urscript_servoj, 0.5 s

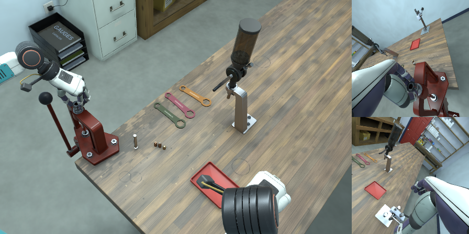R joints 128 49 -78 92 -92 99 -138, 519 -233 437, 0 0 -100, 100 0 0, 93, tips 15 -10 122, 21 103 119, 4 105 123, -13 105 119, -28 101 98. L joints 128 76 -114 88 123 -73 -45, 498 400 208, -1 1 -100, -58 81 1, 20, tips 14 -30 122, 21 -65 123, 4 -65 122, -13 -61 120, -28 -64 108. Torso joints 379. Camera 205 -257 1085, 46 36 -81, 68 -73 6
servoj([2.2305, 0.8572, -1.3639, 1.6025, -1.6025, 1.7366, -2.4014]) # right
rq_move(0) # right
set_thumb([0.015, -0.010, 0.122]) # right
set_index([0.021, 0.103, 0.119]) # right
set_middle([0.004, 0.105, 0.123]) # right
set_ring([-0.013, 0.105, 0.119]) # right
set_little([-0.028, 0.101, 0.098]) # right
servoj([2.2355, 1.3315, -1.9885, 1.5414, 2.1428, -1.2716, -0.7854]) # left
rq_move(199) # left
set_thumb([0.014, -0.030, 0.122]) # left
set_index([0.021, -0.065, 0.123]) # left
set_middle([0.004, -0.065, 0.122]) # left
set_ring([-0.013, -0.061, 0.120]) # left
set_little([-0.028, -0.064, 0.108]) # left
set_torso([0.379])

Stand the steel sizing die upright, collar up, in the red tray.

servoj([2.2301, 0.8574, -1.3639, 1.6028, -1.6032, 1.7354, -2.4016]) # right
servoj([2.2984, 1.4295, -1.9721, 1.9284, 1.4136, -1.2176, 0.5566]) # left
rq_move(247) # left
set_thumb([0.020, -0.063, 0.106]) # left
set_index([0.020, -0.042, 0.116]) # left
set_middle([0.005, -0.053, 0.118]) # left
set_ring([-0.013, -0.059, 0.120]) # left
set_little([-0.028, -0.060, 0.108]) # left
